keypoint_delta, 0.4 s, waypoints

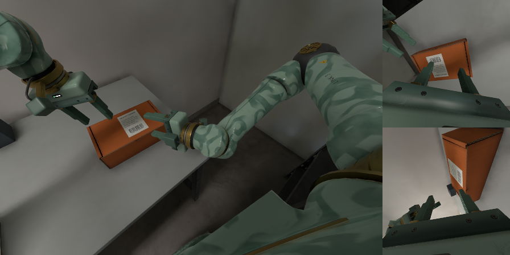R -118 347 292, -87 22 44, 15 97 -20, 60. L -258 296 278, 17 98 12, -98 19 -12, 60. Base. Camera 500, 0 77 63, 100 0 0

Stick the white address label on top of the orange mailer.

done
